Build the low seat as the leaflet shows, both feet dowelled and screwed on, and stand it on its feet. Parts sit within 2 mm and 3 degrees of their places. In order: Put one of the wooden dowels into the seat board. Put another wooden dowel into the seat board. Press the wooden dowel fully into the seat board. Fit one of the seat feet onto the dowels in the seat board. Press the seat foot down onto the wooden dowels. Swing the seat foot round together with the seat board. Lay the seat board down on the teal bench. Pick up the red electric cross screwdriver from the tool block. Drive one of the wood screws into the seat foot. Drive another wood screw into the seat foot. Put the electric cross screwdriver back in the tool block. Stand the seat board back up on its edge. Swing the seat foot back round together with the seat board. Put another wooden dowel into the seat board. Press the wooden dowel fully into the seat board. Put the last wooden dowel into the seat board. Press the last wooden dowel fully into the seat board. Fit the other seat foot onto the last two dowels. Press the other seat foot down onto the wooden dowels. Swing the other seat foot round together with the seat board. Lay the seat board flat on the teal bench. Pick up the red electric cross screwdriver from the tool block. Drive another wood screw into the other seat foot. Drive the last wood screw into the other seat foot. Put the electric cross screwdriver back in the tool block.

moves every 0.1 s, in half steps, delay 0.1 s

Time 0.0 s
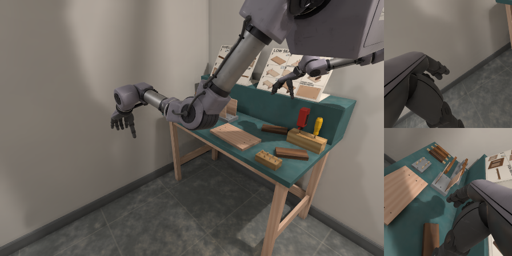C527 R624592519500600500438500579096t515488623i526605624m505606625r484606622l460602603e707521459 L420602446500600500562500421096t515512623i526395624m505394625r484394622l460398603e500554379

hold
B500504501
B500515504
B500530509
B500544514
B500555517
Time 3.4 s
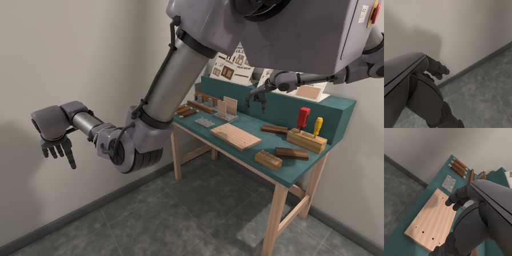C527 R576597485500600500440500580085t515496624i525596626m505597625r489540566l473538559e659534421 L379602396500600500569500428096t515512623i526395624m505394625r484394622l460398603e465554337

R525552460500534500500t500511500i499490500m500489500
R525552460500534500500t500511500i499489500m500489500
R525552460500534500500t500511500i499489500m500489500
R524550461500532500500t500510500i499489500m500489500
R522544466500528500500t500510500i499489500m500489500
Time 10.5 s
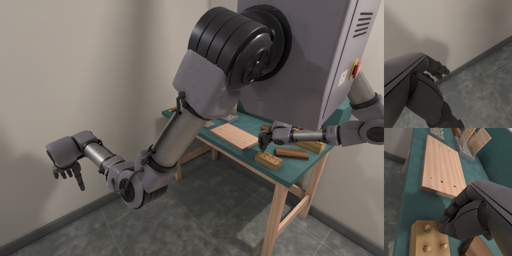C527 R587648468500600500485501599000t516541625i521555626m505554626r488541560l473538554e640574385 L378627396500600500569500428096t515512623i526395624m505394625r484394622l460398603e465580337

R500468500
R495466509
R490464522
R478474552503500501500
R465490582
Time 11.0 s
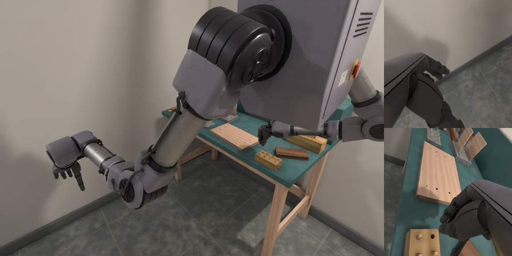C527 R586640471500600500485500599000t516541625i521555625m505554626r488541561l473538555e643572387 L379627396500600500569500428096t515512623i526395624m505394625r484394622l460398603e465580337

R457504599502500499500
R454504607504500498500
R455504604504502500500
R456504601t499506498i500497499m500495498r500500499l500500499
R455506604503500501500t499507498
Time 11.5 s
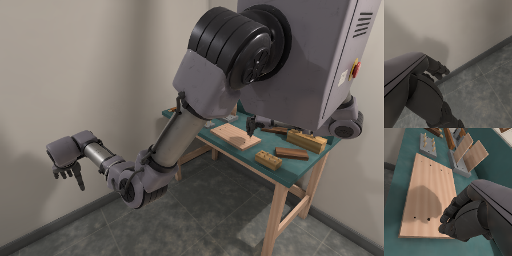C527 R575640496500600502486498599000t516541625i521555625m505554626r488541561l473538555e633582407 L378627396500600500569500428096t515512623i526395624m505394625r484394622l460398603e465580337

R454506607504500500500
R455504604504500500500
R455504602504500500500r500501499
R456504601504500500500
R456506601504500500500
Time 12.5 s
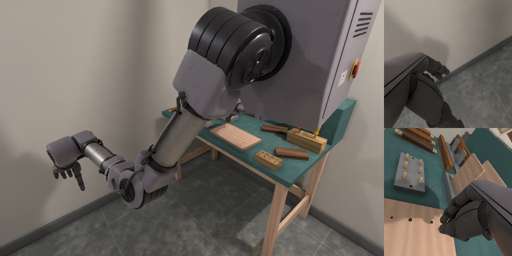C527 R552644550499600507486493599000t515541625i521555625m505554626r488542559l473538554e593584448 L378627396500600500569500428096t515512623i526395624m505394625r484394622l460398603e465580337

R489534525
R500530500
R502518495
Rt501505498l500501499
hold
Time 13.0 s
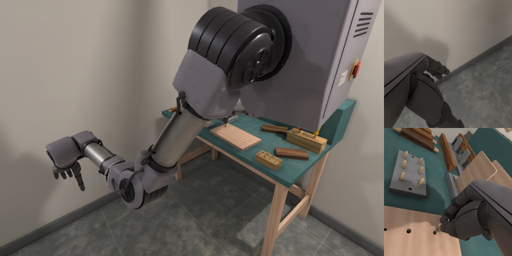C527 R550650555499600508486492599000t515543624i521554625m505551625r488542559l473538554e583580455 L379627396500600500569500428096t515512623i526395624m505394625r484394622l460398603e465580337

hold
hold
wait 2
Rt500503499m500499499
Ri500499499r500499501l500500501
Rt500499500i500501500m500502500r500499502l500499502
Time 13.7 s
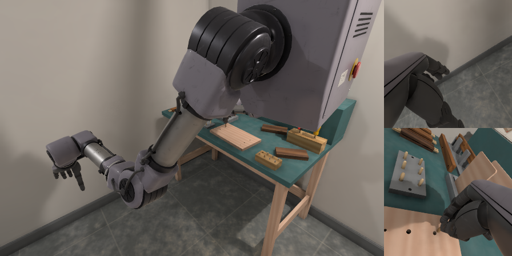C527 R550650555499600508486492599000t515544624i521554625m505551625r488542559l472539553e583580455 L378627396500600500569500428096t515512623i526395624m505394625r484394622l460398603e464580337

R500498500t500493500i501506500m500508500r500499504l500499504
R500496500t500487501i501509501m500512501r500499506l500499504
R500496500l500499504
Rt500492500l500499503
Rm500502500
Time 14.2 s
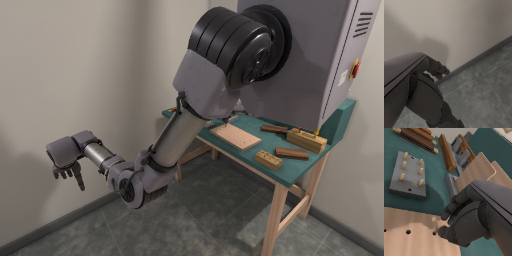C527 R550649555499600508486492599014t515533625i522562626m505562625r489540565l473538558e583580455 L378627396500600500569500428096t515512623i526395624m505394625r484394622l460398603e465580337

hold
hold
hold
hold
hold
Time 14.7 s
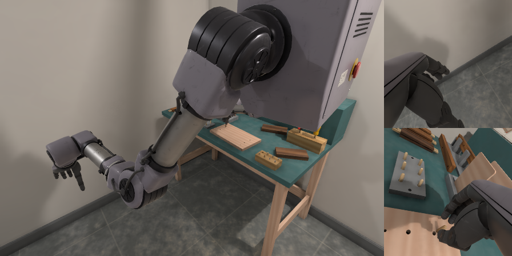C527 R550649555499600508486492599019t515530624i522564626m505564625r489540566l473537560e583580455 L378627396500600500569500428096t515512623i526395624m505394625r484394622l460398603e465580337

hold
hold
hold
hold
hold
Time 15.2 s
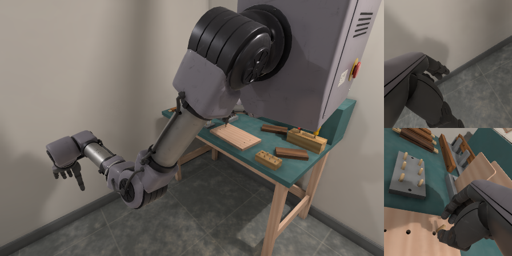C527 R550649555499600508486492599019t515530624i522564626m505564625r489540566l473537560e583580455 L378627396500600500569500428096t515512623i526395624m505394625r484394622l460398603e465580337

hold
hold
hold
hold
hold
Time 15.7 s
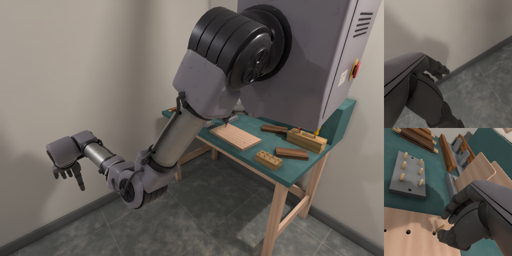C527 R550649555499600508486492599019t515530624i522564626m505564625r489540566l473537560e583580455 L378627396500600500569500428096t515512623i526395624m505394625r484394622l460398603e465580337

hold
hold
hold
hold
hold
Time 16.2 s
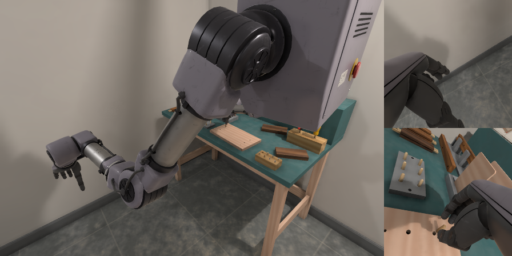C527 R550649555499600508486492599019t515530624i522564626m505564625r489540566l473537560e583580455 L378627396500600500569500428096t515512623i526395624m505394625r484394622l460398603e465580337

hold
hold
hold
hold
R501504502
R502508504
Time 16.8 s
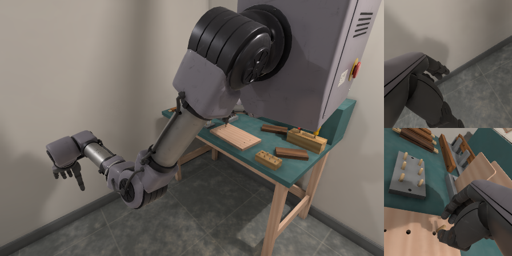C527 R550649555499600508486492599019t515530624i522564626m505564625r489540566l473537560e583580455 L378627396500600500569500428096t515512623i526395624m505394625r484394622l460398603e465580337

R502510504
R502512504503500501500
R502512504
R502512504
R501508502
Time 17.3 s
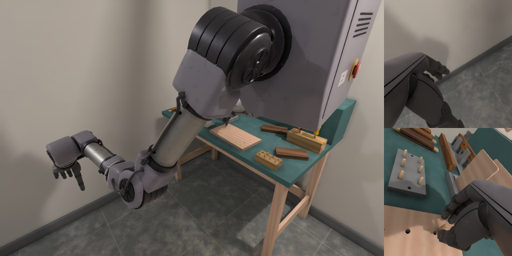C527 R551651556499600509486491599019t515530624i522564626m505564625r489540566l473537560e582579456 L378627396500600500569500428096t515512623i526395624m505394625r484394622l460398603e465580337

hold
hold
hold
Rt500501501i500497500m500498500
Rt500504501i499494500m500495500
Rt500505500i499493499m500495500
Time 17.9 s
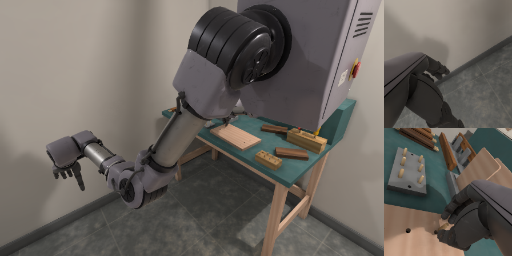C527 R551653556499600509486491599017t515530624i522562626m505563625r489540566l473537560e581579456 L378627396500600500569500428096t515512623i526395624m505394625r484394622l460398603e465580337

Rt500506500i499493500m500495500
Rt500506500i499494500m500495500
Rt500505500i499495500m500495500
Rt500506500i500495500m500494500
Rt500502499i500498499m500499499
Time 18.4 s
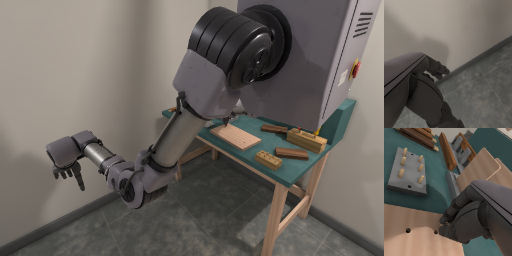C527 R551653556499600509486491599002t515538625i521553626m505555626r489540566l473537560e581579456 L378627396500600500569500428096t515512623i526395624m505394625r484394622l460398603e465580337

Rt501507497i500496498m500498498r500500499l500500499
R500500500m500498498r500500497l500500497
Rt501508498m500496499
Rt500505499i500498500r500500497
Rt500504499r500501497l500501498
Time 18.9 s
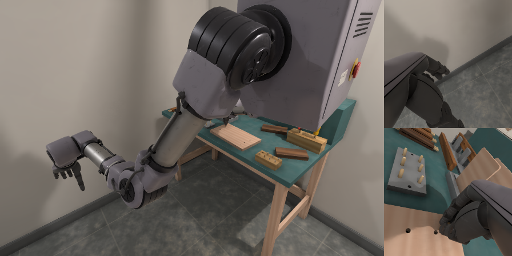C527 R551653556499600509486491599000t515540624i521551625m505555626r489540563l473537557e581579456 L378627396500600500569500428096t515512623i526395624m505394625r484394622l460398603e465580337

Rm500496498
hold
hold
R500496500
R500492500
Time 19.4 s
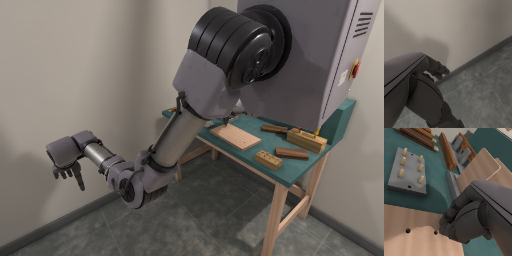C527 R551653556499600509486491599000t515539624i521550625m505555626r488541560l473538555e581579456 L378627396500600500569500428096t515512623i526395624m505394625r484394622l460398603e465580337

R499492498
R497492497
R495492494
R495492494497500499500
Rt500506498m500496498l500500499
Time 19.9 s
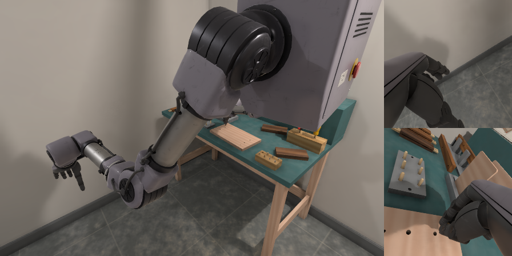C527 R550650555499600509486491599000t515539624i521550625m505555626r488541560l473538555e583579455 L378627396500600500569500428096t515512623i526395624m505394625r484394622l460398603e465580337

Ri500499500
R500500500
Rr500500499
hold
hold
R499502498503500501500l500501499
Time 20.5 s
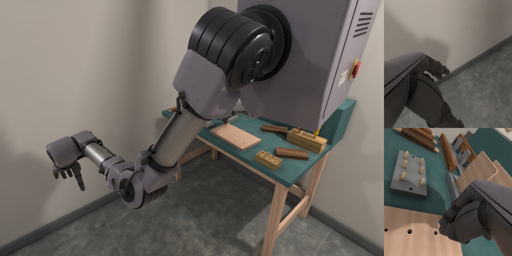C527 R550650555499600508486492599000t515539624i521550626m505555626r488541560l473538554e583580455 L378627396500600500569500428096t515512623i526395624m505394625r484394622l460398603e465580337

R497504495505500502500
R498508492507500501500
R499508494507500501500
R500508496505500502500
R498506496505500502500
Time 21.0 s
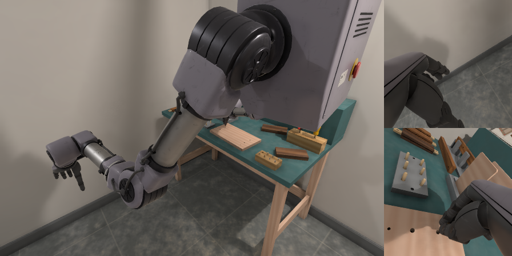C527 R550651554498599512486488598000t515539624i521550626m505555626r488541559l472539554e583581453 L378627396500600500569500428096t515512623i526395624m505394625r484394622l460398603e465580337

R499504498
R500506500
R501506502
R500506500
hold
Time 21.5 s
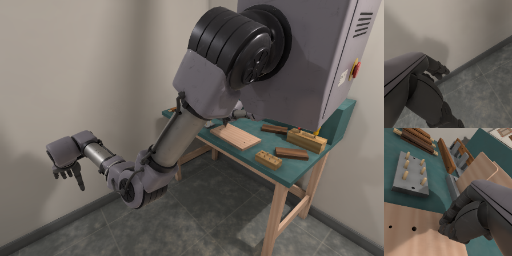C527 R550653554498599515486485598000t515539624i521550626m505555626r488541559l472539553e583581452 L378627396500600500569500428096t515512623i526395624m505394625r484394622l460398603e465580337

R500504500
hold
R498502501
hold
hold
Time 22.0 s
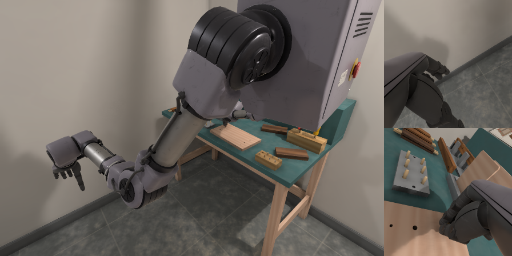C527 R550654554497599514486485598000t515539624i521550626m505555625r488541559l472539553e583581452 L379627396500600500569500428096t515512623i526395624m505394625r484394622l460398603e465580337

Rt499504499
Rt500501500m500499500
R500500500t500499500i500501500m500501500
hold
Ri500502500
Rt500499500i500502500m500501500
Rt500497500i500504500m500503500
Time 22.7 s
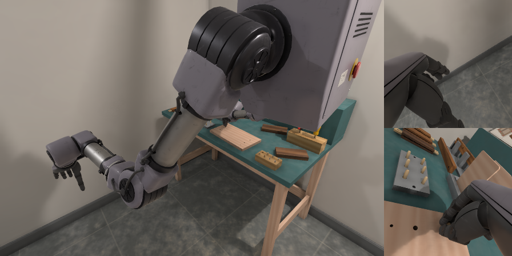C527 R549654554497599514486485598001t515538624i521551625m505556626r488541559l472539553e583581452 L378627396500600500569500428096t515512623i526395624m505394625r484394622l460398603e465580337

Rt500492500i501510500m500507500r500499502l500499502
Rt500491500i501513500m500509499r500499504l500499504
Rt500494500i501510500m500506500r500499505l500499504
Rt500498500m500502500r500500504l500499504
Ri500501500
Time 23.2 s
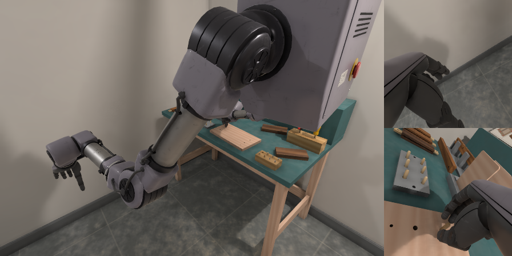C527 R549654554497599514486485598021t515529624i522564625m505565625r489540564l473538557e583581452 L378627396500600500569500428096t515512623i526395624m505394625r484394622l460398603e465580337

Rr500500502
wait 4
R500492500
R500482500
R500476500
R502480499497502499500
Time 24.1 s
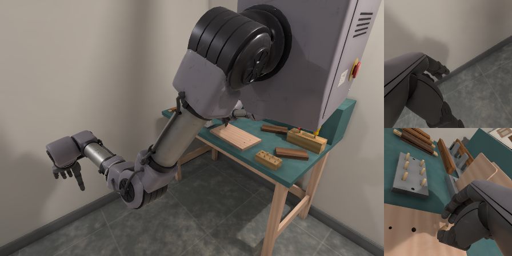C527 R549651554497599515486485598020t515529624i522565625m505565625r489540566l473537559e584582452 L378627396500600500569500428096t515512623i526395624m505394625r484394622l460398603e465580337

R506486495493502499500
R512492492486500498500
R515498489483500497500
R513500490483500497500
R507500490488500499500
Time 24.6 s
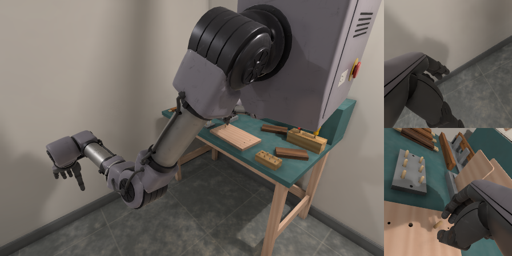C527 R552649552499600505487494599020t515529624i522565625m505565625r489540566l473537559e586582452 L379627396500600500569500428096t515512623i526395624m505394625r484394622l460398603e464580337

R503500497
hold
hold
R501502497
R503506497
R502510495
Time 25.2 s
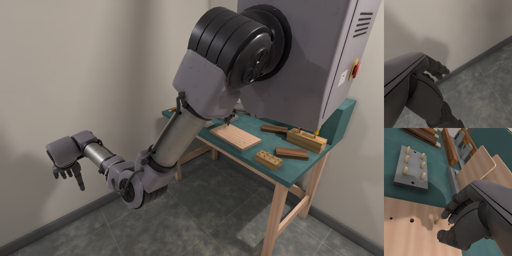C527 R553649550499600502487498599020t515529624i522565625m505565625r489540566l473537559e587581453 L378627396500600500569500428096t515512623i526395624m505394625r484394622l460398603e465580337

R501510497
R501512497
R500514496
R500518496
R501520493
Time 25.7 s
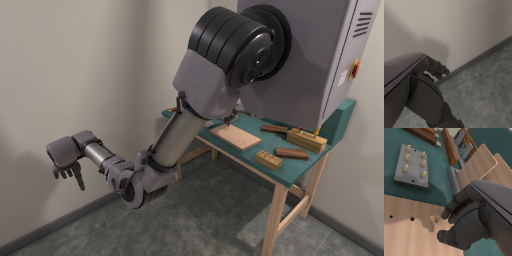C527 R553650550499600502487498599020t515529624i522563625m505565625r489540566l473537559e587582452 L378627396500600500569500428096t515512623i526395624m505394625r484394622l460398603e465580337

R501522493i500502501
R502524490i500504502
R501524488
R502528486i501506502
R502530486i501507502
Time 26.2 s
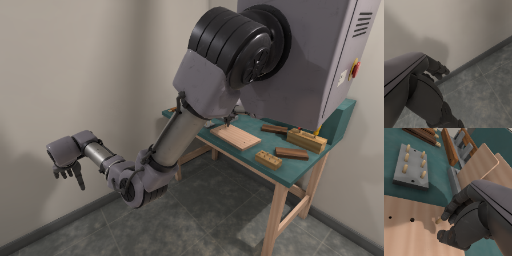C527 R553652551499600503486496599018t515529624i522560624m505565625r489540566l473537559e586581453 L379627396500600500569500428096t515512623i526395624m505394625r484394622l460398603e465580337

R502532486i501508502
Ri501510503
Ri501511504
Ri501513504
R503528483i501514504
Rm500499500
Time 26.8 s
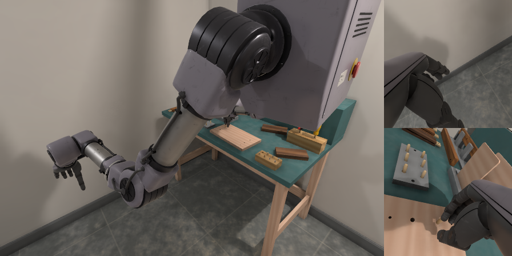C527 R552652552499600504486496599017t515529624i522559624m505565625r489540566l473537559e585581453 L379627397500600500569500428096t515512623i526395624m505394625r484394622l460398603e465580337

R503520483i501515504
R503506483i501516504
R502482486i501516504
R505458487i501513502
R519454460499504498500i500500499
R537472422497506499500i499491498
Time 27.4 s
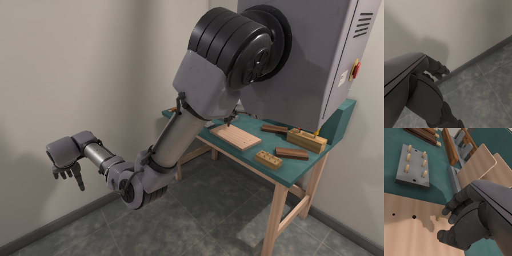C527 R553648549499600502487498599025t515529624i523575628m505564625r489540566l473537559e589583451 L378627396500600500569500428096t515512623i526395624m505394625r484394622l460398603e464580337

R548492394497508499500i499490498
R548494390498508501500i499493499
R546494395498508501500
R547494392498508501500
R549494392497510499500
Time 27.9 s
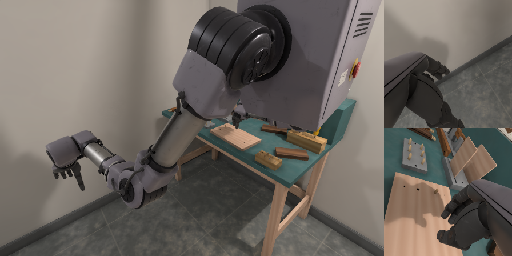C527 R564643525500600502493498600020t515529624i522565626m505564625r489540566l473537559e610588431 L378627396500600500569500428096t515512623i526395624m505394625r484394622l460398603e464580337

R548494390497510499500
R546496395498508501500
R546496395498508501500
R551496391497508499500
R549494392497508499500
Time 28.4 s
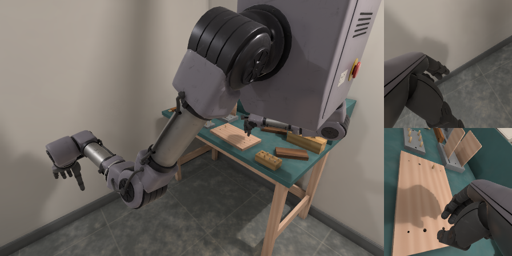C527 R576642498500600501501499600020t515529624i522564626m505564625r489540566l473537559e627585410 L378627396500600500569500428096t515512623i526395624m505394625r484394622l460398603e464580337

R546494395498508501500
R547494392498510501500
R548498394498510501500
R542504406498508501500
R528518436
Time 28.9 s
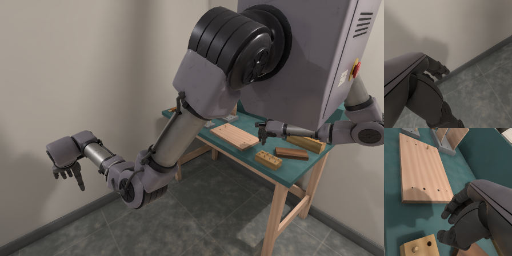C527 R588640471500600500509500600020t515529624i522564626m505564625r489540566l473537559e637576385 L379627396500600500569500428096t515512623i526395624m505394625r484394622l460398603e464580337

R511530475
R501524497
hold
hold
hold
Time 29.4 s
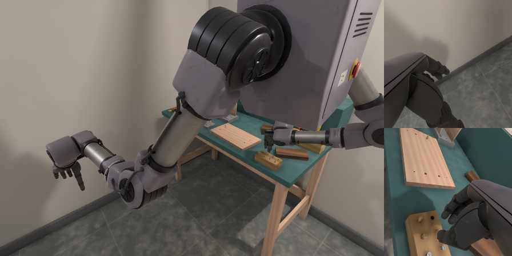C527 R591644463500600500511500599020t515529624i522564626m505564625r489540566l473537559e638572377 L378627396500600500569500428096t515512623i526395624m505394625r484394622l460398603e464580337

R499508503
R500516500
R499520498
R499520498
R502520499
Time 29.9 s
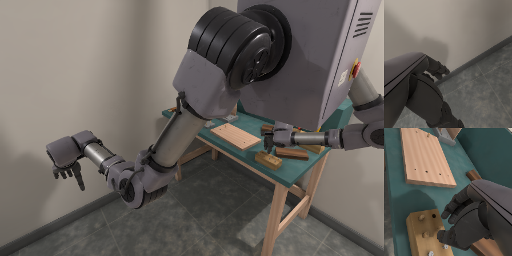C527 R591647463500600500511500599020t515529624i522564626m505564625r489540566l473537559e637573377 L378627396500600500569500428096t515512623i526395624m505394625r484394622l460398603e465580337

R502518499
R500512500
hold
hold
R502500499
